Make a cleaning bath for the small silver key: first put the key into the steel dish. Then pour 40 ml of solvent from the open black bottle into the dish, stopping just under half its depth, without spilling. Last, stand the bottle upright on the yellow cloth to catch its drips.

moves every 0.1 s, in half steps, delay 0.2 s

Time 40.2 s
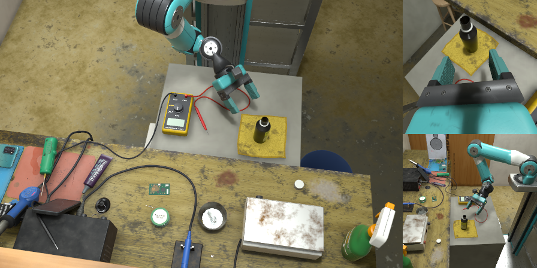C563 R527750403553553434423499437072e470667417

hold
hold
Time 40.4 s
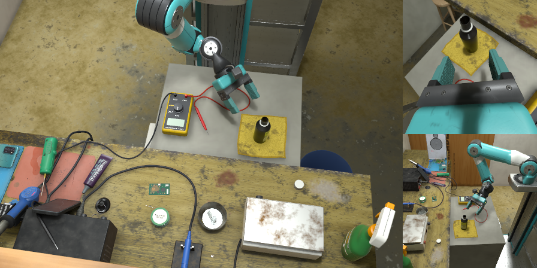C563 R527750403553553434423499437072e470667417

hold
hold
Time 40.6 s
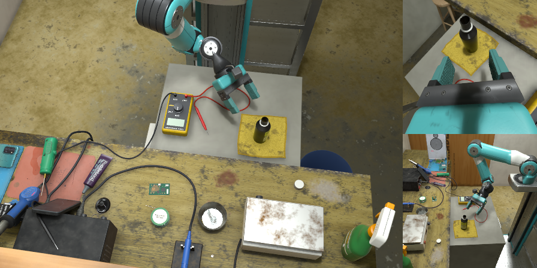C563 R527750403553553434423499437072e470667417

hold
hold
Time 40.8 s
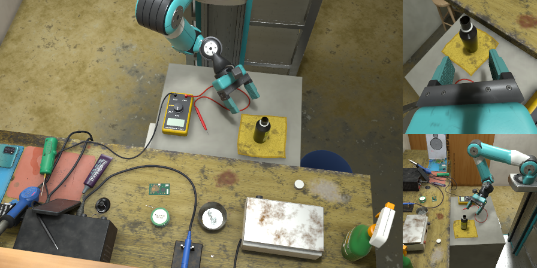C563 R527750403553553434423499437072e470667417

hold
hold
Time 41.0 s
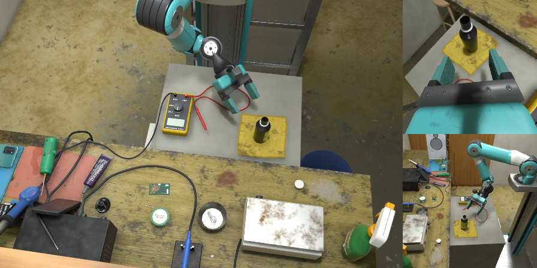C563 R527750403553553434423499437072e470667417

hold
hold
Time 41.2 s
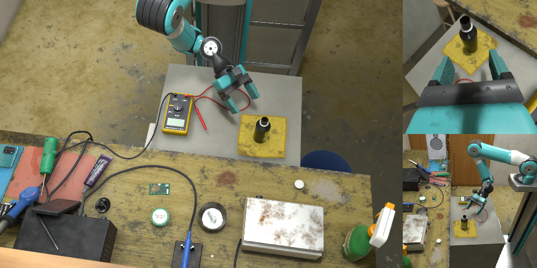C563 R527750403553553434423499437072e470667417

hold
hold
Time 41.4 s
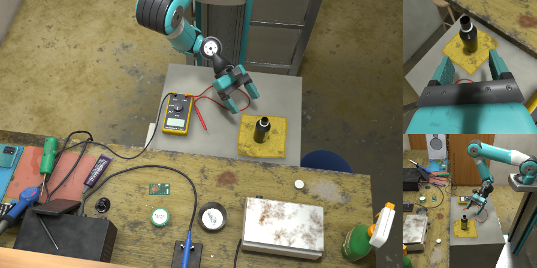C563 R527750403553553434423499437072e470667417

hold
hold
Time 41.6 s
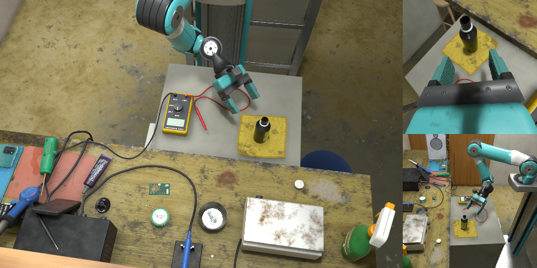C563 R527750403553553434423499437072e470667417

hold
hold
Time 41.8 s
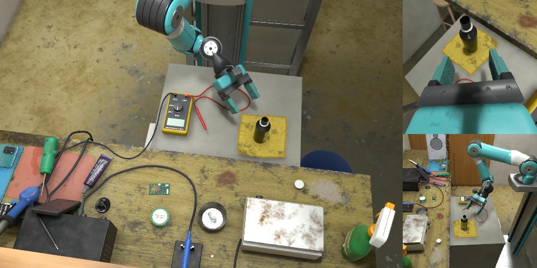C563 R527750403553553434423499437072e470667417

hold
hold
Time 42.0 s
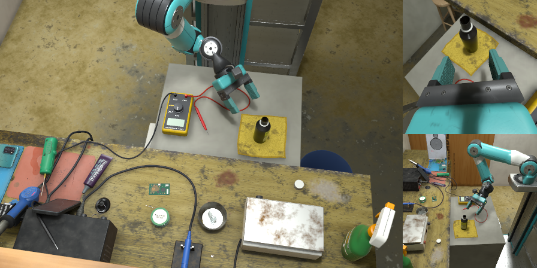C563 R527750403553553434423499437072e470667417

hold
hold
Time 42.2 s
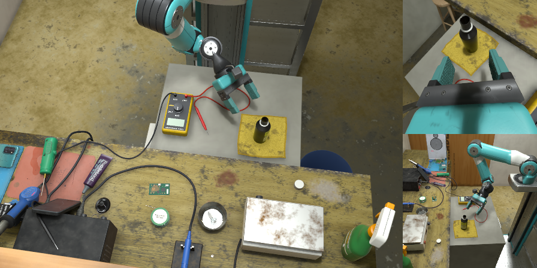C563 R527750403553553434423499437072e470667417

hold
hold
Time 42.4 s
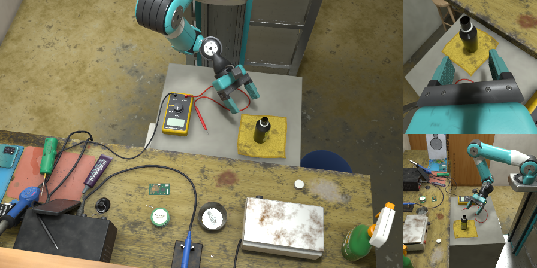C563 R527750403553553434423499437072e470667417

hold
hold
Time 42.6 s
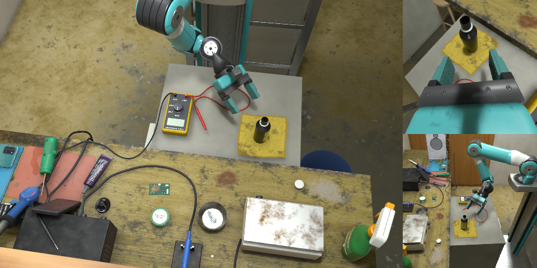C563 R527750403553553434423499437072e470667417

hold
hold
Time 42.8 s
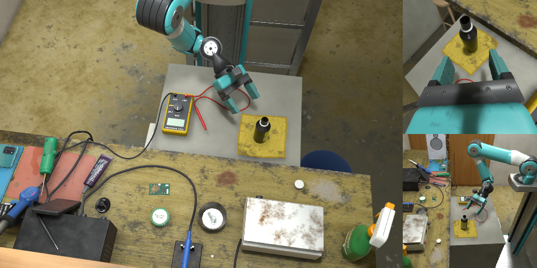C563 R527750403553553434423499437072e470667417

hold
hold
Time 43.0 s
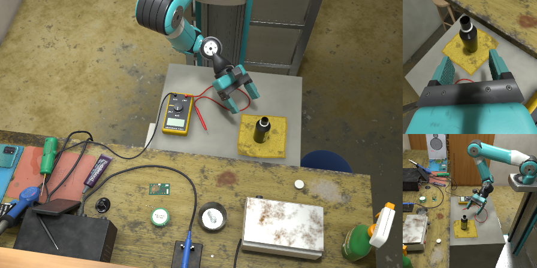C563 R527750403553553434423499437072e470667417

hold
hold
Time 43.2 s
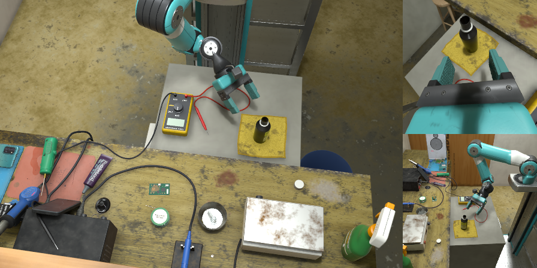C563 R527750403553553434423499437072e470667417

hold
hold
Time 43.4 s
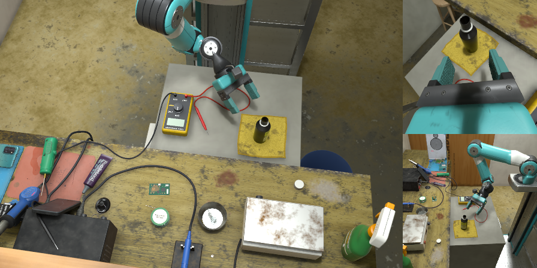C563 R527750403553553434423499437072e470667417

hold
hold
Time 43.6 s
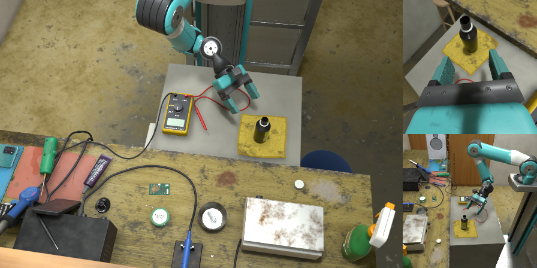C563 R527750403553553434423499437072e470667417

hold
hold
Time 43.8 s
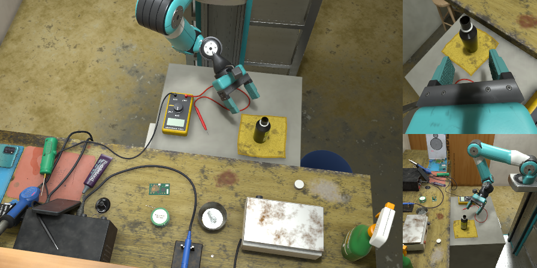C563 R527750403553553434423499437072e470667417

hold
hold
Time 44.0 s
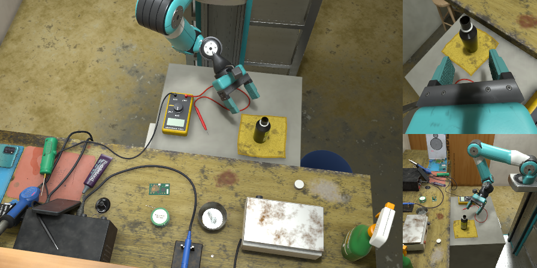C563 R527750403553553434423499437072e470667417

hold
hold
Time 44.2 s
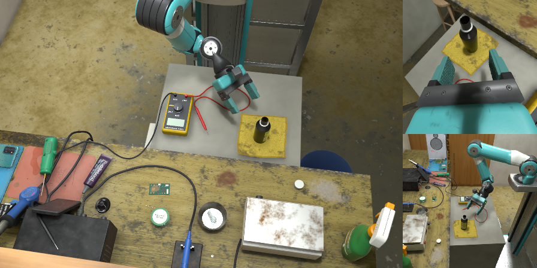C563 R527750403553553434423499437072e470667417

hold
hold
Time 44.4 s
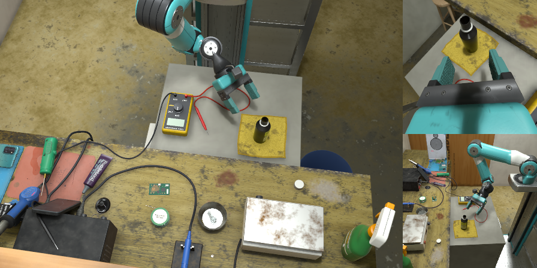C563 R527750403553553434423499437072e470667417

hold
hold
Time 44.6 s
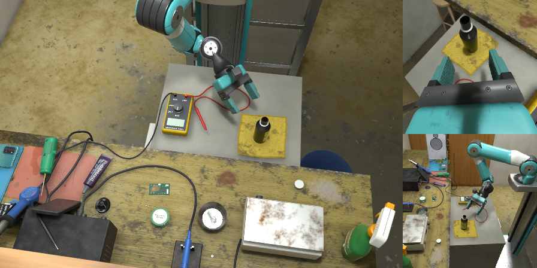C563 R527750403553553434423499437072e470667417

hold
hold
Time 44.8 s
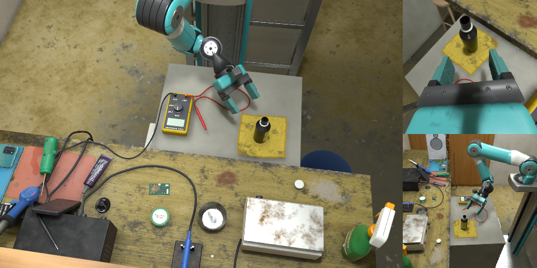C563 R527750403553553434423499437072e470667417

hold
hold
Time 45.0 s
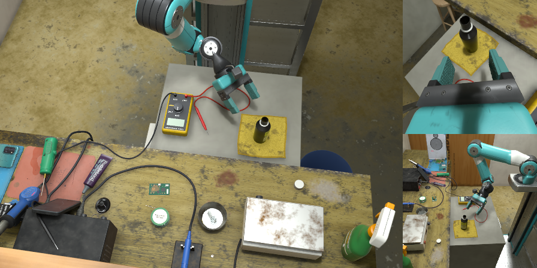C563 R527750403553553434423499437072e470667417

hold
hold
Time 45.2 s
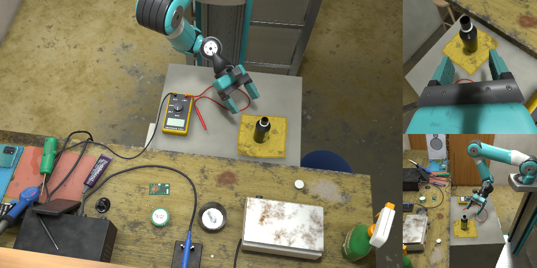C563 R527750403553553434423499437072e470667417

hold
hold
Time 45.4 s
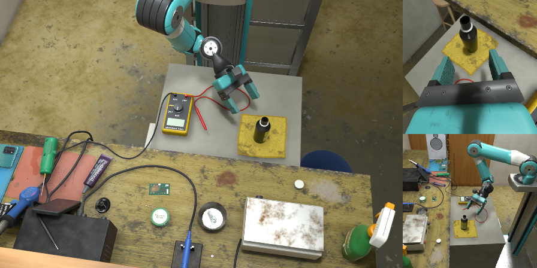C563 R527750403553553434423499437072e470667417

hold
hold
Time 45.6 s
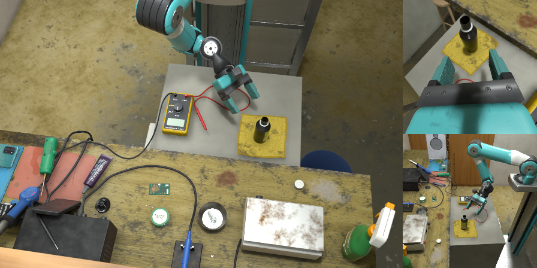C563 R527750403553553434423499437072e470667417

hold
hold
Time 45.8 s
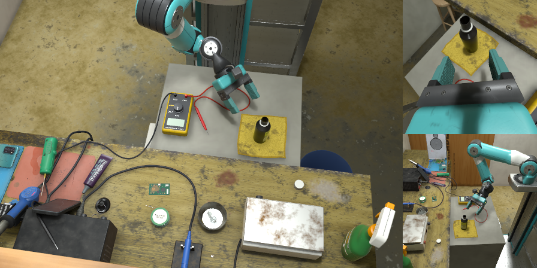C563 R527750403553553434423499437072e470667417

hold
hold
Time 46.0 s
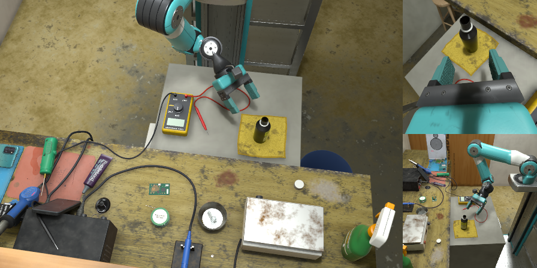C563 R527750403553553434423499437072e470667417

hold
hold
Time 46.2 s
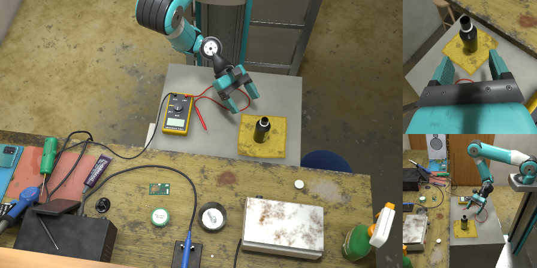C563 R527750403553553434423499437072e470667417

hold
hold
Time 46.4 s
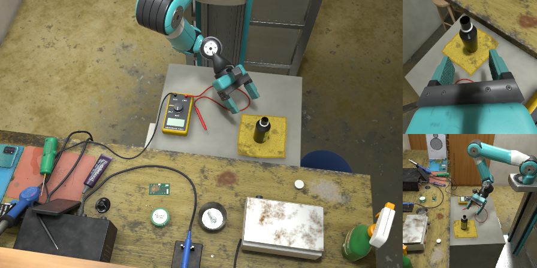C563 R527750403553553434423499437072e470667417

hold
hold
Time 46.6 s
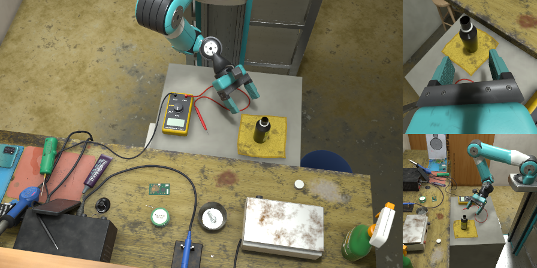C563 R527750403553553434423499437072e470667417

hold
hold
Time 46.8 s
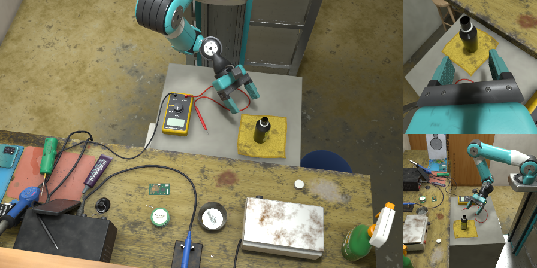C563 R527750403553553434423499437072e470667417

hold
hold
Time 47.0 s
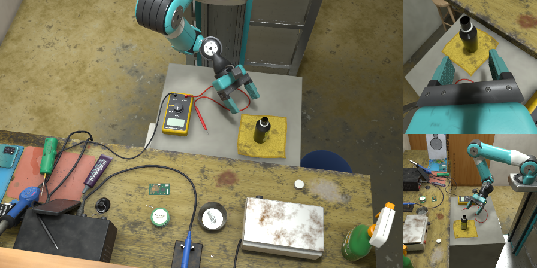C563 R527750403553553434423499437072e470667417

hold
hold
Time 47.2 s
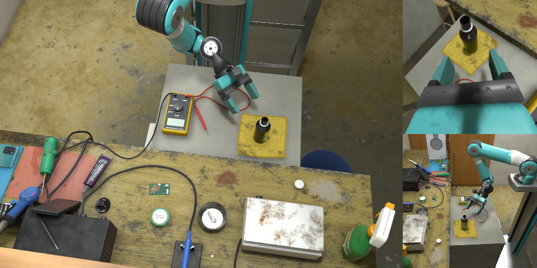C563 R527750403553553434423499437072e470667417

hold
hold
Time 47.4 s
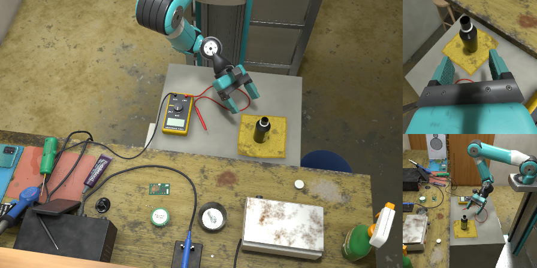C563 R527750403553553434423499437072e470667417

hold
hold
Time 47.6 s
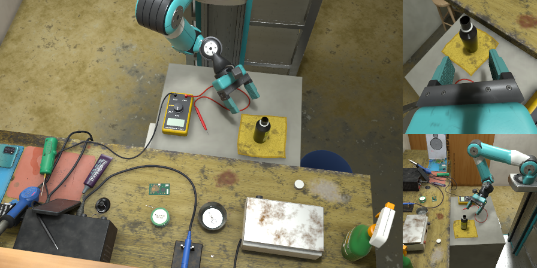C563 R527750403553553434423499437072e470667417

hold
hold
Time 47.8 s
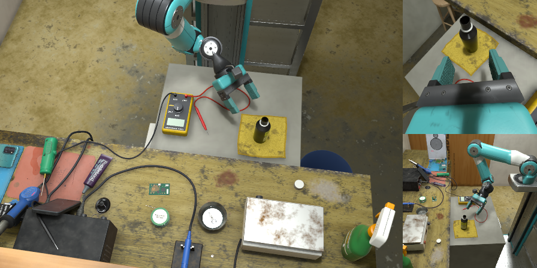C563 R527750403553553434423499437072e470667417

hold
hold
